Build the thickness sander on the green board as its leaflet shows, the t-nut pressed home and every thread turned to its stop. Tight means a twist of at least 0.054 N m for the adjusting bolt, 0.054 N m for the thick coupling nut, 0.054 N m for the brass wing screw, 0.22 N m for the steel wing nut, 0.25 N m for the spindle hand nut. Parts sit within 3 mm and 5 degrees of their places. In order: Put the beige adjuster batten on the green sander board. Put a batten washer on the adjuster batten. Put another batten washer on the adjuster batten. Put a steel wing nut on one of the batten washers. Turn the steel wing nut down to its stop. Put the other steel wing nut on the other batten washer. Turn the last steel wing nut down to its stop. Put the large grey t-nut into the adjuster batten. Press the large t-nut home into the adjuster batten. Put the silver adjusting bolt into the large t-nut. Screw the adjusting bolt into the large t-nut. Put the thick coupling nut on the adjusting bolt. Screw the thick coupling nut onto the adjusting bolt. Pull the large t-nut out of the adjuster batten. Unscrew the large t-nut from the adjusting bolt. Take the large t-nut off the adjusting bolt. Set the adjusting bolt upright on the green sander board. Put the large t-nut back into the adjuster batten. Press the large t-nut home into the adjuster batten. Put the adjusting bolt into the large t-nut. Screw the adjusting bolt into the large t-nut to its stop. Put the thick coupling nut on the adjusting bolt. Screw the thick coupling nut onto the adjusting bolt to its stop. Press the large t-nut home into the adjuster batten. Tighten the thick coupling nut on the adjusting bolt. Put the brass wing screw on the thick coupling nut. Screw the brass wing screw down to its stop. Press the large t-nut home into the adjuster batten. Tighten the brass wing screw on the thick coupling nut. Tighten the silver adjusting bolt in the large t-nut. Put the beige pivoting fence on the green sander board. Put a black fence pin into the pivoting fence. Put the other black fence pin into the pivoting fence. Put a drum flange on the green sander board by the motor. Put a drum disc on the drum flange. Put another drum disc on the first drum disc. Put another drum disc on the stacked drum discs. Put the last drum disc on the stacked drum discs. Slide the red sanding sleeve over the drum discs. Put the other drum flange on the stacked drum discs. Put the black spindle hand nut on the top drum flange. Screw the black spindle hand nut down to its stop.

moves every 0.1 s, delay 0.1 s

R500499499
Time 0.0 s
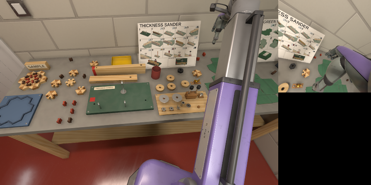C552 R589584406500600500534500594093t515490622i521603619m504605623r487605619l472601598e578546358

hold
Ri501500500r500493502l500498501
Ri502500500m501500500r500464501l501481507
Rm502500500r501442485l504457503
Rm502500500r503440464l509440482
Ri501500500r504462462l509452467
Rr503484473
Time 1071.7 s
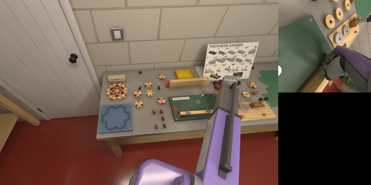C552 R631696362456579457587550502000t518539620i517559622m507532571r494526559l483531556e617638359

R502499500t500507498i501492498m500501500r499501501l500500501
R503498500500499503500t500499500i499500500m500500501r500500501l501500500
R502498500501500499500i499501500r500500501l501500500
R500496500502500484500t500500499
R497495499503500469500t500500499i500501500
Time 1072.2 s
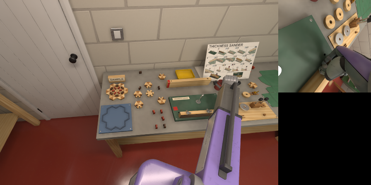C552 R631696362456579457587550503000t518536621i517561622m507532571r495526559l483531556e616637358

R494495498503499459500t499498499i499503500m500500502r499500502l500500502
R492497498504500455500t498493500i499507500m500501506r499501507l500499504
R492499499504500454500t497491500i498508500m499502509r498503512l500500508
R492501500504499457500t498493501m499503509r498503509l500501505
R495501500503499472500t499497501i499502500m499502507r498504509l500502508
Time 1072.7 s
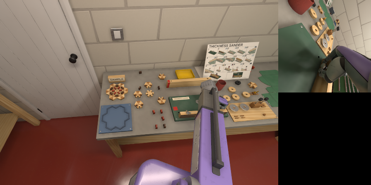C552 R630695362514591462599487503006t516529621i516568623m507533577r493527566l482530560e587646354

Ri500499500m500502506
R500500499500500497500i500498500m500501503r499502505l500501506
Rm500501503r500501503
hold
Rl500501502
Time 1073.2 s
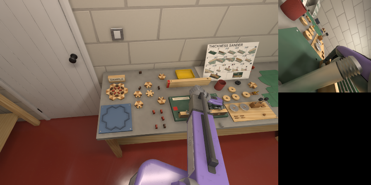C552 R630695363537586464592462503011t516526622i515569623m506536585r491531577l482532569e578654353

R500499499500500498500t500503500i500499500
R500500499500500495500t499506501i500495500
R500500499501500494500t500509500i501492499
R500500499t500504500i501495500
Rt501508497i501492499m500500499r500499498l501500499
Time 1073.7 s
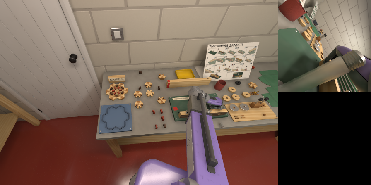C552 R630695363542584464590456503002t515533622i516564622m506536587r492531578l482533570e577656353

Rt502517492i503481495m500499496r500499496l501499496
R501501499500500501500t502518492i503480494m500498496l502499496
R502503499499500503500t501511496i502487497m500498496r500499496l502499496
R503503499499500512500m500498496r500499496l502500496
R505502499498500527500m500499496r500499496l501499496
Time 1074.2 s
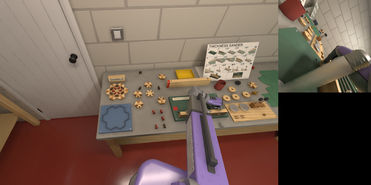C552 R630696363540584464591459504000t515536620i516562622m506534582r492530574l483531565e577656353

R506502498497501540500t502514494i502483495m501499496r500499496l501499496
R507502499496500546500t503517493i503479494m501499496r500499496l500499496
R506502499496500548500t504520491i504476492m500499496r500499496
R505501500496500549500t504523489i505473489m500499496r500499496l500500498
R504499500497500540500t503524488i502475489m500499496r500499496l501501498
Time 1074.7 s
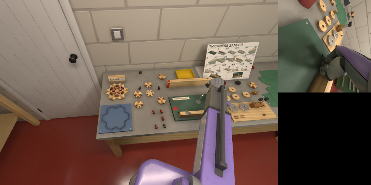C552 R630697362477588458596527503000t517539619i520556621m507532576r492528567l483530559e601641356

R503500501500499522500t501518491i500482492m500500496
R502501500t500517491r498502502l500501499
Rt500516491i501481492m500501498
R502502501500499503500t500515492i499483493m500501498r498503503
Ri500482493
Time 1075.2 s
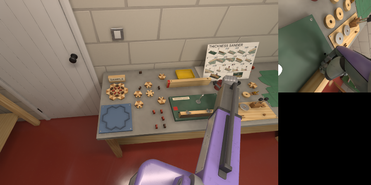C552 R630696362456579457586550503000t518540620i518558621m507532571r494526560l483531556e617638359

Rt500514493i501483494r498501501
R503500500t500505498i499494498m500500501r499500501
R503499500t500499500i500500499r500500501
R503498500500500502500i501500500
R502497500500500498500i500501500
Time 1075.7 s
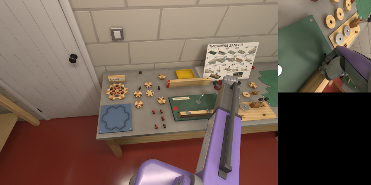C552 R631696362455578457586551503000t519537620i518560622m507533571r494526558l482531556e617638358

R500496500502500484500t499500499
R497495499503500468500t499498499i500503500m500500502r499500503l500500501
R494496498504500458500t498493500i499509501m500501506r499501505l500499504
R492498498504499456500t497490501i498512501m500502509r498502510l500500504
R492500499504499455500t497491501i497511501m500502509r498504511l500501506
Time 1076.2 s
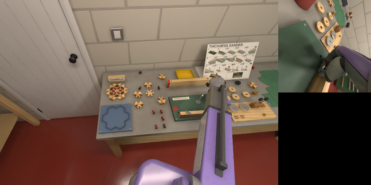C552 R631695362493591460600509503004t517531621i517567623m507533575r494526563l482531559e600639356

R492501500504500458500t498496501i498505500m500501505r498503510l501500507
R495501500503500472500i499499500m499501503r499502507l500501509
R498500500501499487500i500497500m499501503r499502504l500500505
Ri500497500r500501502
R500499499500500500500i500497500m500501503r500501502l500501502
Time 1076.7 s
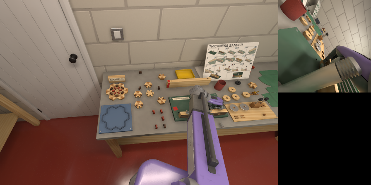C552 R630695363537586464592462504014t515525622i515573623m506535583r491531577l482531568e579654353

Rm500501503
Rl500501502
R500500499500500498500t500503500i500495499
R500500499500500494500t500507500i501492499
R499500499500500493500t500510500
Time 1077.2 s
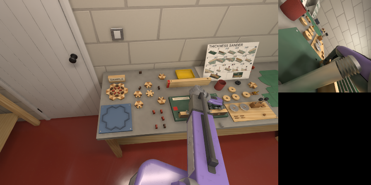C552 R630695363538585464592460503010t515526622i515567623m506536586r492531578l482532570e578654353

Rt500503500i500502500
Rt501506497i501495499m500499499r500499498l501500499
R501500499t502516493i503481495m500498496r500499496l501499497
R501500499501500501500t504527486i505469489l502499496
Rt504527486i505468488m500498496r500499496l502499496
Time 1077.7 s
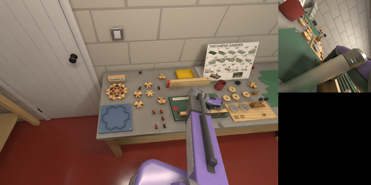C552 R630695363542583464590456503001t515534620i516564622m506535584r492531576l482531568e576657353

R500500499500500502500t504526487i505470488m501498496r500499496l502499496
R502502499i505469487m501499496r500499496l501499496
R503503499499500511500m500499496r500499496l501499496
R505503498498501527500m500499496r500499496l501500497
R506503498496501540500m500499496r500499496l500500497
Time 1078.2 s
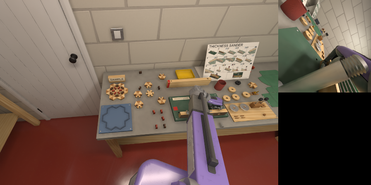C552 R630696363533587463594465504000t515537620i516562622m507533578r492529571l484530562e579655353

R507503499496500547500t504524487m500499496r500499496
R506503499496500549500m500499496r500499496l500500498
R506503499497500550500
R504502499498499540500t503524488m500500497r500500497l500501499
R502501499499499522500
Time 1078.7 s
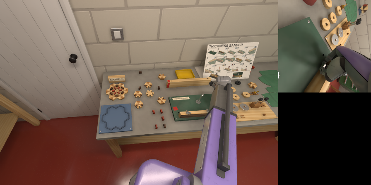C552 R631696363463583458591542502000t517537619i516562622m507532573r493527565l483530558e608638358

hold
R499503500500500503500
Ri505468486m500501499r498502502l501500500
hold
Rt501518492i503475491m500500499r499501500
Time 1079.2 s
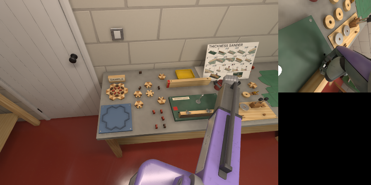C552 R631695363455578457586551502000t517537619i517563622m507532571r493526562l483531556e617637359

R500502499t500506498i501491498m500499500r500500501l500500501
R501501500t500500499i499501500m500499501
R502500500500499501500t501500499
R501500500500500497500i499501500
R498498500502500483500t500500499i499501500
